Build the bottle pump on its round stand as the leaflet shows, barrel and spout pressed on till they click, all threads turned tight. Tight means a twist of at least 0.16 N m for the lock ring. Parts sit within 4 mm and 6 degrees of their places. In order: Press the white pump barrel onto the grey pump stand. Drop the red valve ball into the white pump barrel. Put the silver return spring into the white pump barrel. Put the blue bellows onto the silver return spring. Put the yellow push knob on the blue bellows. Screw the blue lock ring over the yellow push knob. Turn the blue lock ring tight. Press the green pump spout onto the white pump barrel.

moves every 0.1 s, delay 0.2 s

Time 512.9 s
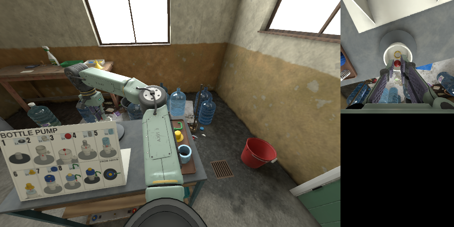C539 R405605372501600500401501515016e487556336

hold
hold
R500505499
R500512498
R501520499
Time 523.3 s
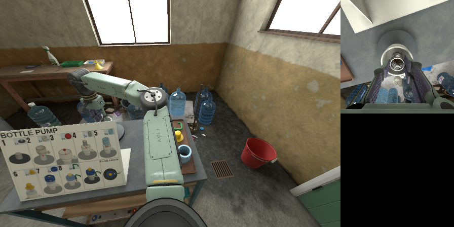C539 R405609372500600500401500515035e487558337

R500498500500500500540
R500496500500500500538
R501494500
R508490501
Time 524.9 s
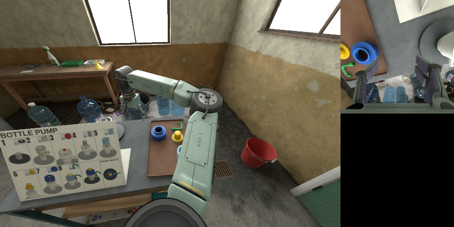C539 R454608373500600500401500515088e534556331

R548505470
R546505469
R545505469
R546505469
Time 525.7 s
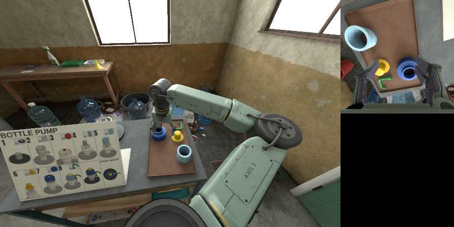C539 R495612349500600501401500515088e572560301

R541508473
R531509480
R519510488
R509509495
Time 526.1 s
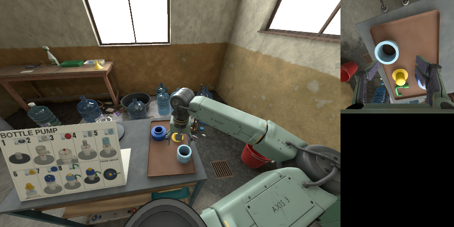C539 R515615336500600501401500515088e585565279

R502506499
R500503500
hold
hold
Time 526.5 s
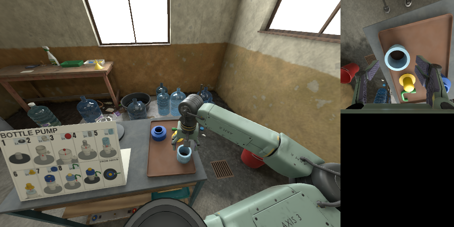C539 R520618333500600500401500515088e587568273

R500510500
R500519500
R500519500
R500513500
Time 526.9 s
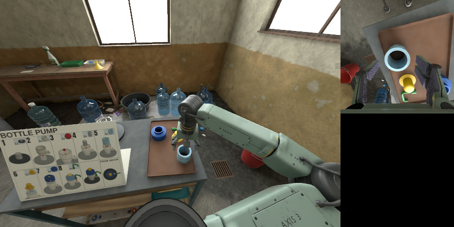C539 R520620333500600500401500515088e587569273

R499509500
R500506500
R500503500
hold
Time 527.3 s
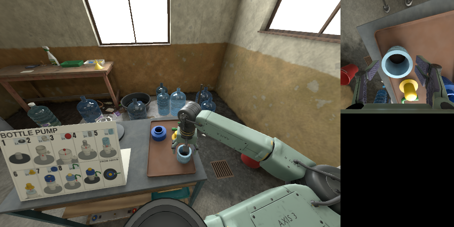C539 R520627333500600500401500515088e587572273

hold
R500500500500500500480
hold
hold
hold
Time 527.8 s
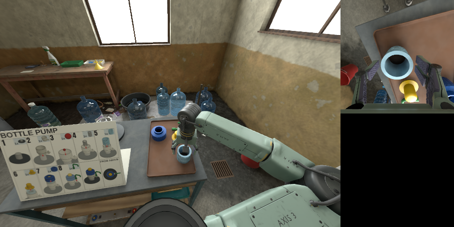C539 R520628333500600500401500515088e587572273

hold
hold
R500494500
R500483500
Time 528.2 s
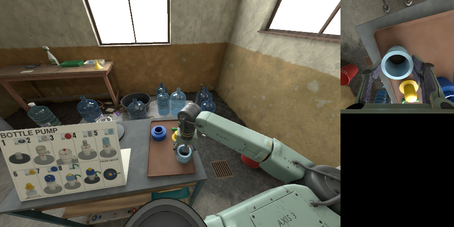C539 R520628333500600500401500515071e587572273

R498469502
R493457504
R483456511
R469465521
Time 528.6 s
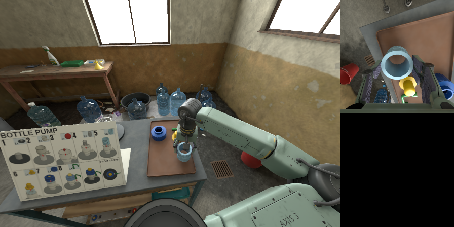C539 R520623333500600500401500515071e587569274

R460477527
R455485530
R453490531
R453492531
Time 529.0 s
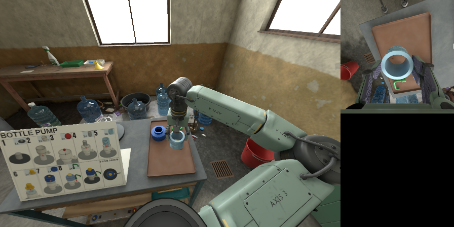C539 R508605341500600500401500515071e579558288

R453493531
R454493530
R453493531
R453493531
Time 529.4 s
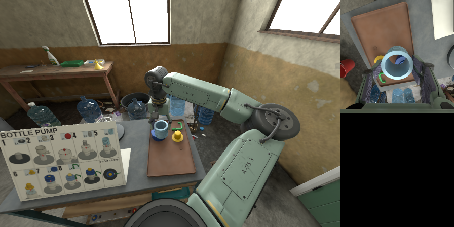C539 R490601352501600499401501515071e564553308

R454493530
R452493528
R450492524
R448492519
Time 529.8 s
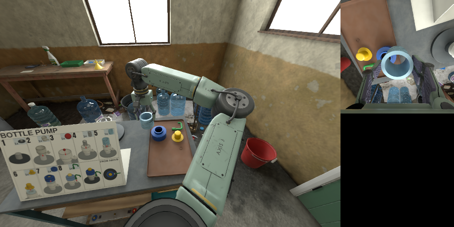C539 R467598367501600499401501515071e545550323

R446493512
R444493506
R444493500
R445493496
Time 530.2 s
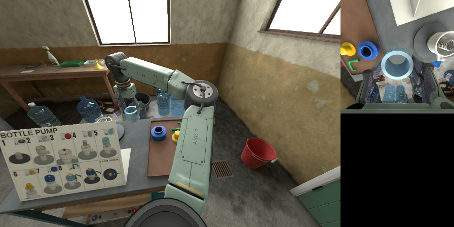C539 R445594375500600499401501515071e523549332

R445494494
R444495494
R452498495
R465501496
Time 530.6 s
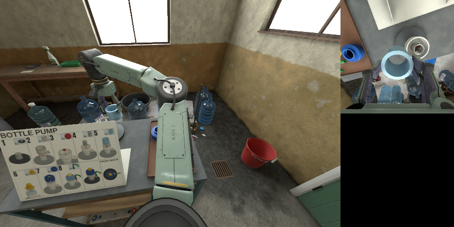C539 R421591374500600499401501515071e500548335

R480505498
R492507499
R499506500
hold
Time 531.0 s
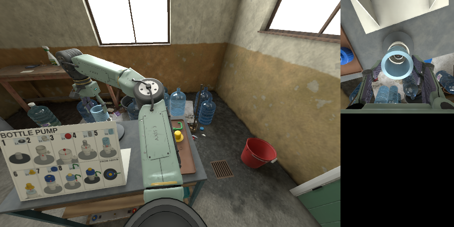C539 R405591372501600500401501515071e484548333

hold
hold
R500506500
R500513500
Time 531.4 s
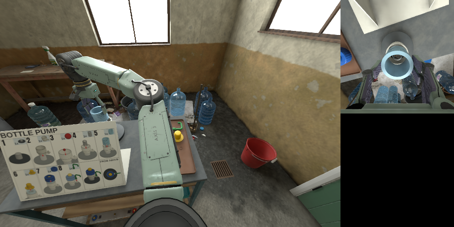C539 R405593372500600500401500515071e485549334

R500520500
R500523500
R500524500
R500523500
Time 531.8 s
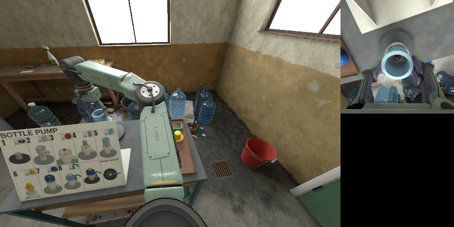C539 R405599371500600500401500515071e486551335

R500519500
R500513500
R501509500
R501506500
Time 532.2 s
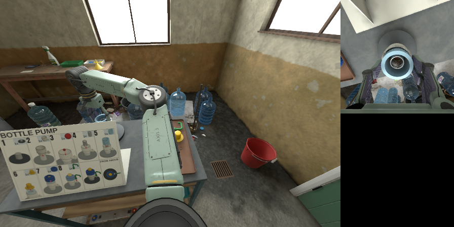C539 R405608372500600500401500515071e487556336

R500503500
hold
hold
R500501500500500500510
hold
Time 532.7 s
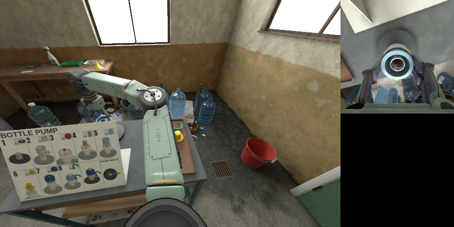C539 R405610372500600500401500515071e487557336

R500500500
R500498500
R500496500
R500493500
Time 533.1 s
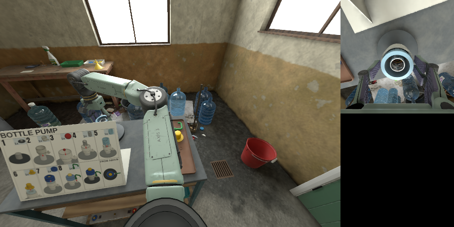C539 R405610372500600500401500515081e488557336

R501486500
R506480501
R523482503
R542489505
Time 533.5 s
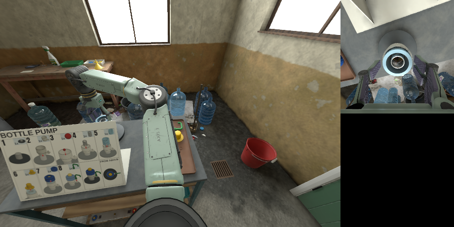C539 R405605372500600500401500515081e487555336

R552499507
R554505507e551498498
R554509506e550500495
R556510506
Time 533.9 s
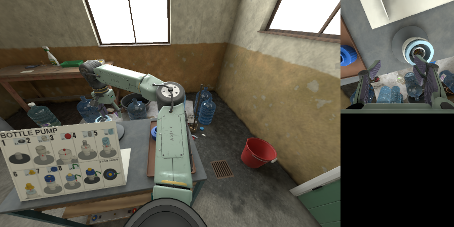C539 R423602374500600501401500515081e502552336

R554509504
R553509501
R554509498
R555509496
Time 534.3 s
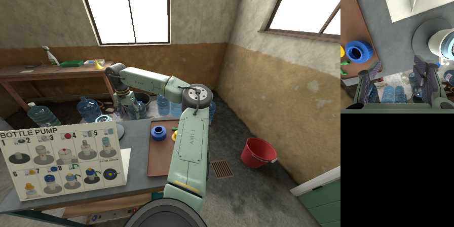C539 R447606376500600500401500515081e523553333

R554509493
R554510490
R554510489
R553509489
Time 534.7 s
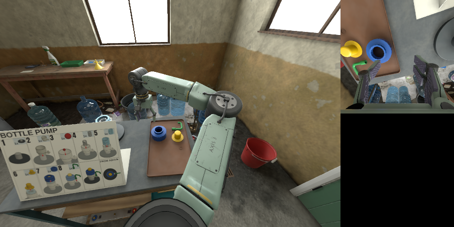C539 R470610374500600501401500515081e543555325

R552509489
R552509489
R553510489
R550512489
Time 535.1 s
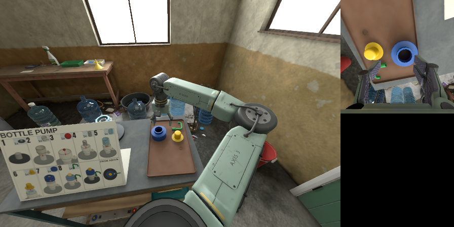C539 R493614369500600501401500515081e561558313

R536512492
R522512496
R510509498
R503507499
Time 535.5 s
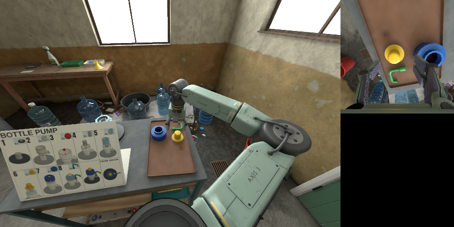C539 R511618365500600500401500515081e573562300

hold
hold
hold
R500513500500500500479
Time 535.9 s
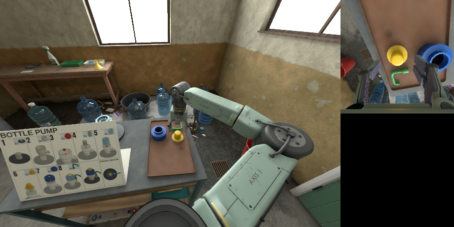C539 R513621365500600500401500515081e575563298

R500525501
R500525501
R500518500
R500511500
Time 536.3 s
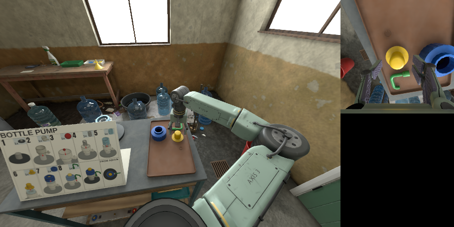C539 R513628365500600500401500515071e575566299

R500507500
R500503500
R500501500
hold
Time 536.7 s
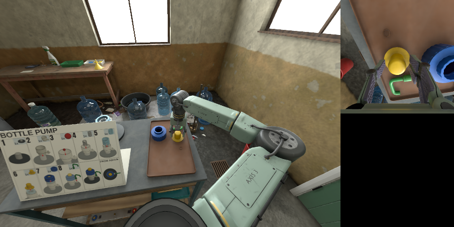C539 R513632365500600500401500515060e575568299

hold
R500500500500500500476
hold
hold
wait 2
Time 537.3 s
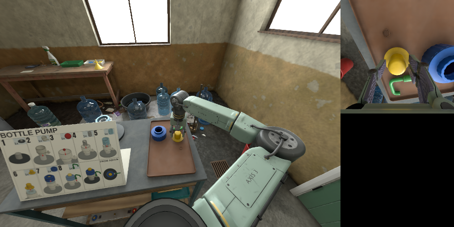C539 R513632365500600500401500515056e575569299

hold
R500494500
R500483500
R498469500
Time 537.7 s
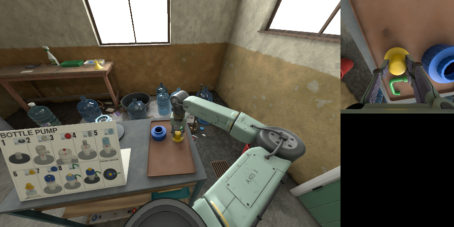C539 R513632365500600500401500515039e575569299

R493457501
R481455504
R466464507
R455475510
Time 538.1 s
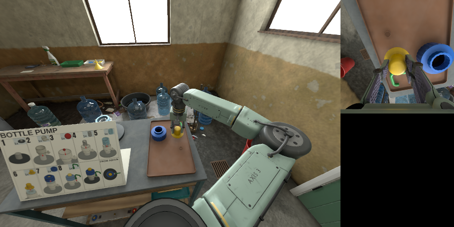C539 R512620365500600500401500515039e574562299

R449482511
R447487511
R446489512
R447491511
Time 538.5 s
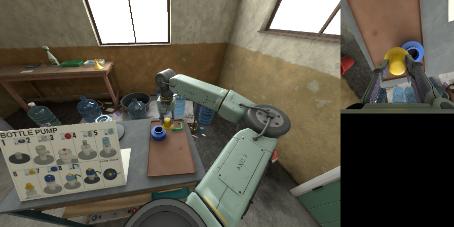C539 R495608369500600500401501515039e563555311

R448491511
R448491510
R446490508
R446490505
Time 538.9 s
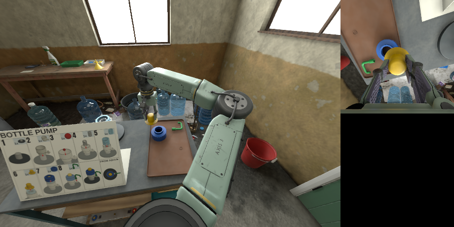C539 R472603373501600500401501515039e546552323

R446490503
R445490500
R447491498
R447491495
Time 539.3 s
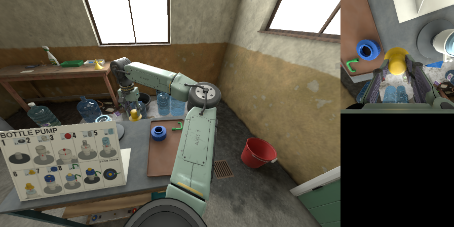C539 R451600376501600499401501515039e525550332

R446490494
R447491494
R447493493
R455497494
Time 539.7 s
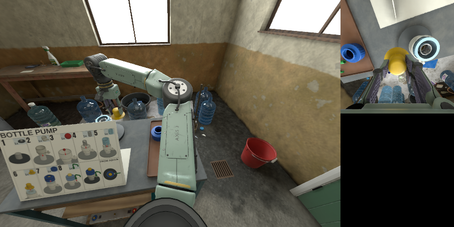C539 R425595374501600500401501515039e504549335

R471502496
R485505499
R494506500
R499504500
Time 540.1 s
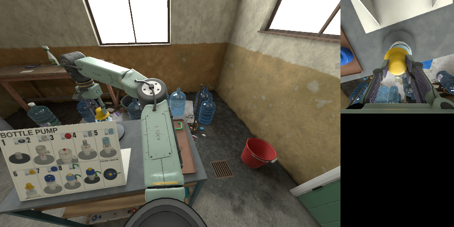C539 R406594372501600500401501515039e486549334

R501502500
hold
hold
R500507500
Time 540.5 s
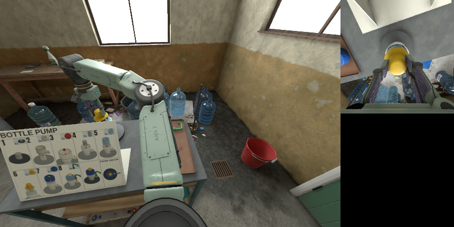C539 R405595372500600500401500515039e485550334

R500513500
R500513500
R500508500
hold
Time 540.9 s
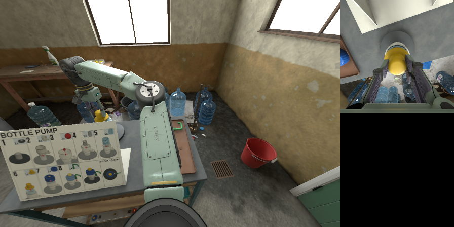C539 R405598372500600500401500515039e486551334

hold
R500501500500500500535
hold
R500500500
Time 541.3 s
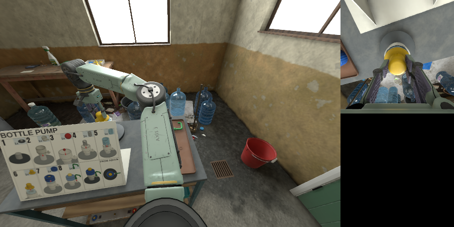C539 R405600372500600500401500515039e486552335

R500498500
R500496500
R500493500
R500486500
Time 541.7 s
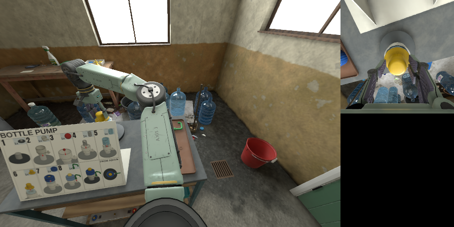C539 R405600372500600500401500515060e486552335

R502479500
R512475501500498500500
R526478503500495500500
R540490506500493500500
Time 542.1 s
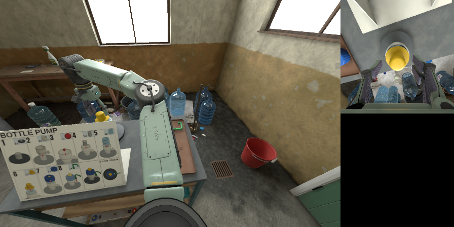C539 R405594372500600500401500515074e486549334

R549503507500491500500
R551512507499491500500e549502501
R549515506499491500500
R549517505500490500500
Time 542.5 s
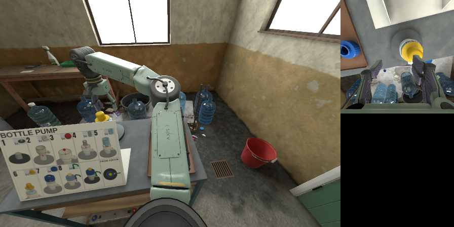C539 R421590374500600501400500505074e500547334

R550517504500490499500
R550516502499490499500
R549516499499491500500
R549516496500491500500
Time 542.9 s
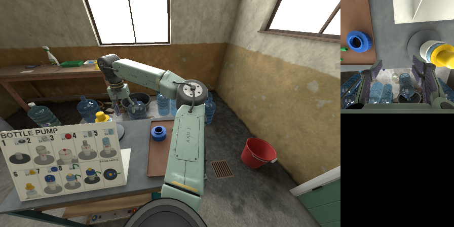C539 R442597376500600501400500491074e521550333

R548516494500490499500
R548517492500490499500
R547518490499491500500
R544522490499492500500
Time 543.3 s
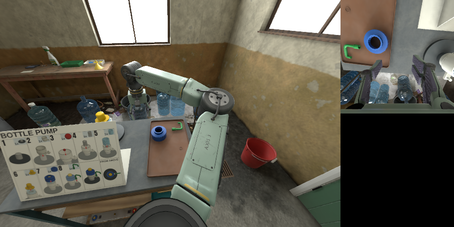C539 R464604374500600501403500476074e540555327

R536525491499494500500
R521524495500497499500
R508520498500499499500
R501514499
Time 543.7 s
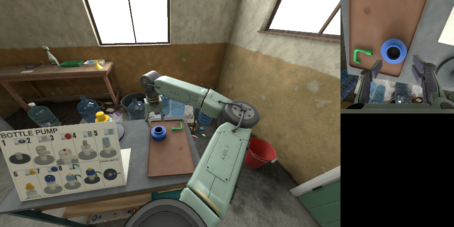C539 R480612371499600500406500466074e556561319

R500508500
hold
hold
hold
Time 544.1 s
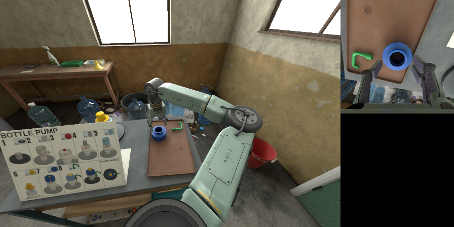C539 R484619370500600500407500464074e558564318

R500509501
R500517501
R500518500
R500513500
